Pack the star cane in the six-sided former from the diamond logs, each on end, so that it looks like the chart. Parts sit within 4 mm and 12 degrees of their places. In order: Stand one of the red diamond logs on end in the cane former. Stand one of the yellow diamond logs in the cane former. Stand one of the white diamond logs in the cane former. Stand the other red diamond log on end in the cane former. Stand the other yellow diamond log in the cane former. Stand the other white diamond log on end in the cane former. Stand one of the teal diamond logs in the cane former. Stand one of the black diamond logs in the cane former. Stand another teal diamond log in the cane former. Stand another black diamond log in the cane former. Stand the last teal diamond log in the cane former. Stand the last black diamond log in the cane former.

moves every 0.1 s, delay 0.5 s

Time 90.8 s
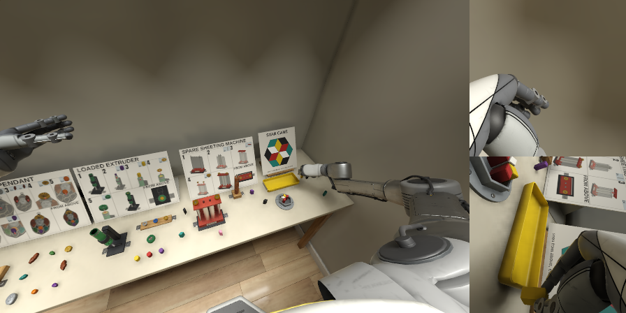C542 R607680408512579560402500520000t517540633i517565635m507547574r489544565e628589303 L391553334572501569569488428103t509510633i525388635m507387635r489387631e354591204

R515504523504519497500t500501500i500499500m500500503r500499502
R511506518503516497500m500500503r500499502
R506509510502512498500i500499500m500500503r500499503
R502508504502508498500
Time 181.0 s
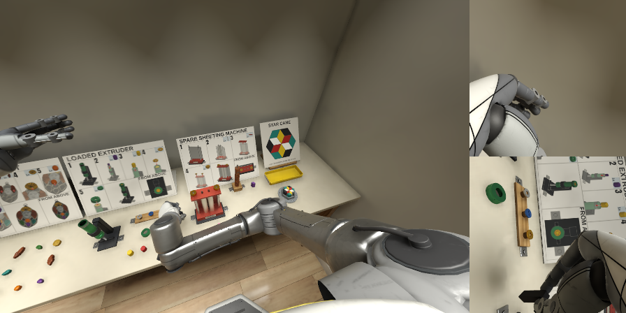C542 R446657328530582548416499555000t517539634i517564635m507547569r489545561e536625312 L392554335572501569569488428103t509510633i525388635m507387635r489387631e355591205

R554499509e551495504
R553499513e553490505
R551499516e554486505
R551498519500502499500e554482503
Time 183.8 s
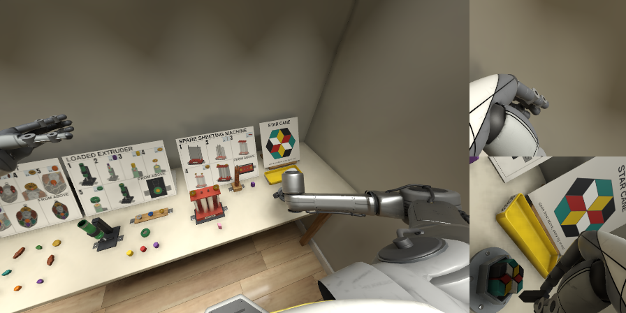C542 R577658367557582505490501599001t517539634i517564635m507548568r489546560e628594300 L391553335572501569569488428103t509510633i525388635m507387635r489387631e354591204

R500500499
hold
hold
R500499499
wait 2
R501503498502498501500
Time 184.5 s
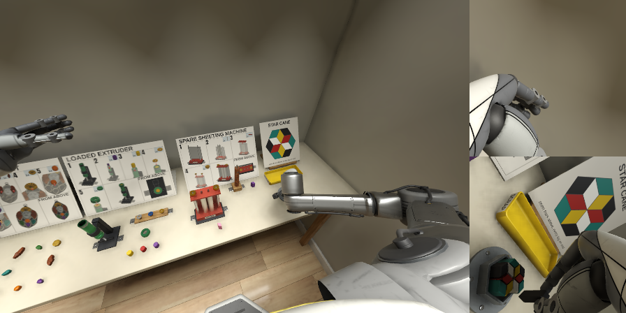C542 R577658367557582506490500600001t517539634i517564635m507548568r489546560e628595300 L391553335572501569569488428103t509510633i525388635m507387635r489387631e354591204

R501506497503495501500
R502508496503495501500
R501508497502497501500
R500508499
R500508500
R500508499
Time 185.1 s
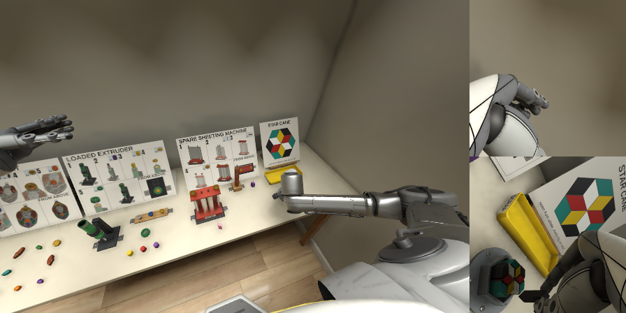C542 R577659367557582507489499599001t517539634i517564635m507548568r489546560e628595300 L391553335572501569569488428103t509510633i525388635m507387635r489387631e355591204

R500507499501499500500e498502501
R500506499
R500506499
R500506499
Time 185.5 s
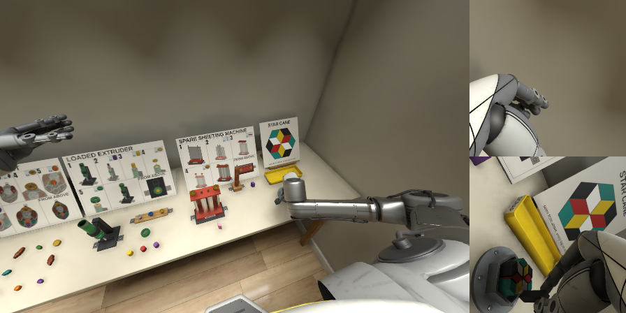C542 R577662367556582512484496599001t517539634i517564635m507548568r489546560e629596298 L391553335572501569569488428103t509510633i525388635m507387635r489387631e354591205

R500505499
hold
hold
hold
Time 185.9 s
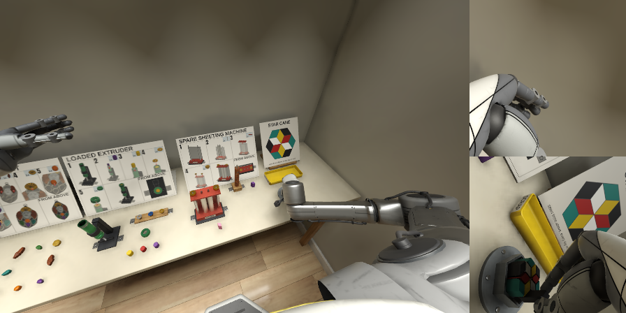C542 R577666367556582513483495598001t517539634i517564635m507548568r489546560e628597297 L391553335572501569569488428103t509510633i525388635m507387635r489387631e354591204

hold
Rt501505498i501494498
Rt500501500i500499500
Rt500499500i500501500
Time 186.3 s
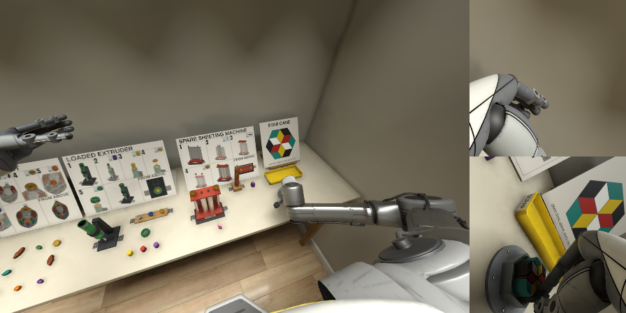C542 R577668367556582513483495598001t517539634i517564635m507548568r489546560e628598297 L391554335572501569569488428103t509510633i525388635m507387635r489387631e354591204

hold
Rt500499500i500501500
Ri500501500
Rt499495500i499505500m500500501r500500501
Rt499492499i499509499m500500502r500498505
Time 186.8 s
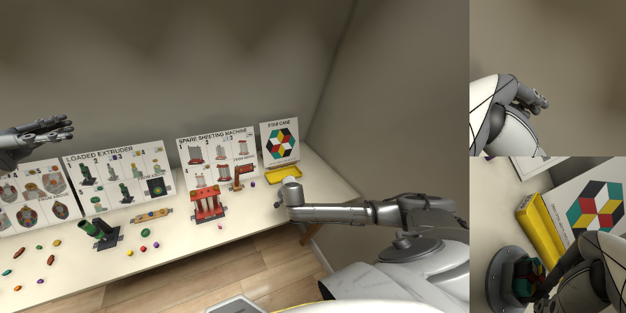C542 R577668367556582513483495598002t517538634i517564636m507548568r489546560e628598297 L391553335572501569569488428103t509510633i525388635m507387635r489387631e354591205

Rt498489500i499511500m500499507r500497507
Rt498489500i500510500m500499505r500498507
Rt498489500i500510500m500499508r500499506
Rt499491500i500507500r500500504
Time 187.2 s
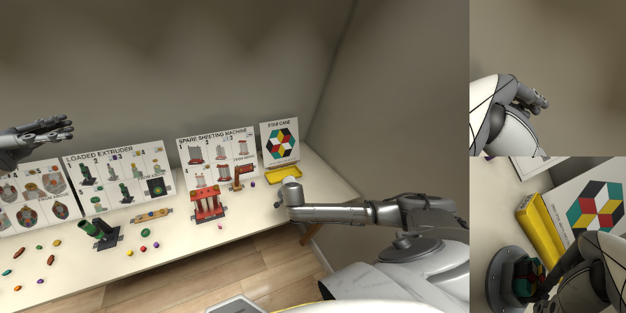C542 R577668367556582513483495598004t516537634i517566636m507548568r489546560e628598297 L391553335572501569569488428103t509510633i525388635m507387635r489387631e354591205

Rm499500505
hold
Rm500500501
hold
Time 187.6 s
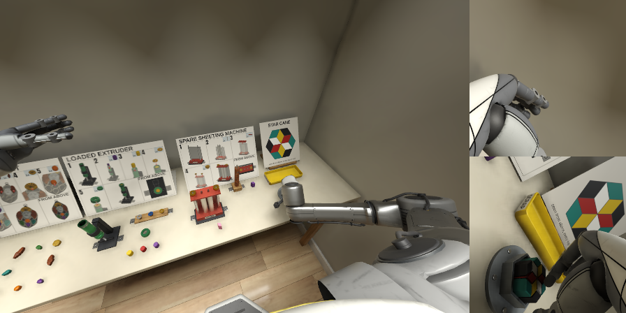C542 R577668367556582513483495598021t514525634i516578636m507547574r489543567e628598297 L391553335572501569569488428103t509510633i525388635m507387635r489387631e354591205

hold
R501499499
R501496499
R500492499
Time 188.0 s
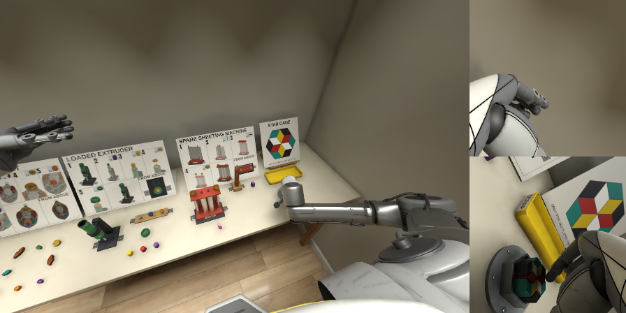C542 R577668367556582513483495598033t513516634i516585635m507547580r489543571e628598297 L391553335572501569569488428103t509510633i525388635m507387635r489387631e354591205

R500486499
R501480499
R505473492
R512469482e516475494
R517470473e520469489
R521475467
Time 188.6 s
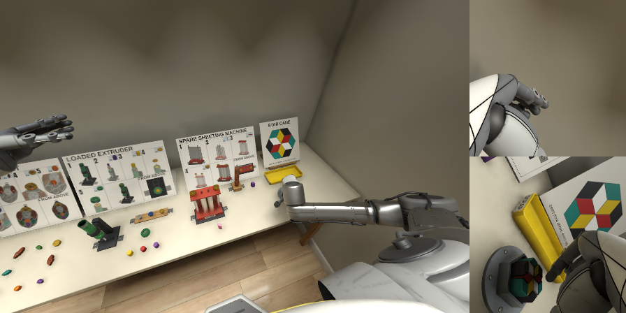C542 R577666366555582513483495598033t513516634i516585635m507547580r489543571e628598297 L391553335572501569569488428103t509510633i525388635m507387635r489387631e354591205

R520482467
R517488472
R511493482
R505497492
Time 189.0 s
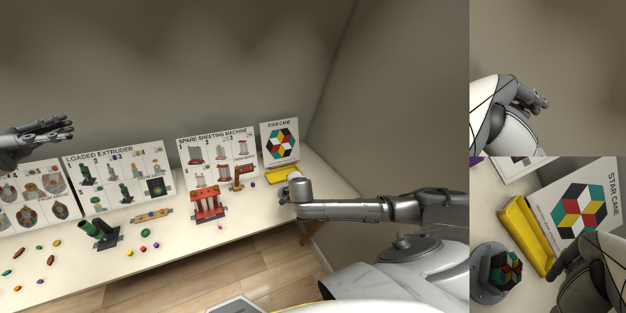C542 R580654362555582514483495598033t513516634i516585635m507547580r489543571e633591295 L391554335572501569569488428103t509510633i525388635m507387635r489387631e355591204

hold
hold
hold
hold
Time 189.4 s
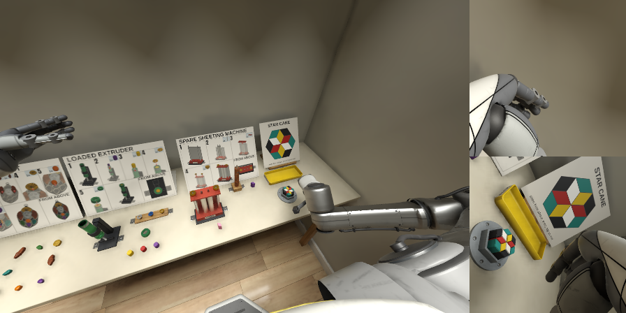C542 R587648350555582514483495598033t513516634i516585635m507547580r489543571e641579288 L391554335572501569569488428103t509510633i525388635m507387635r489387631e354591205

hold
hold
hold
hold
hold
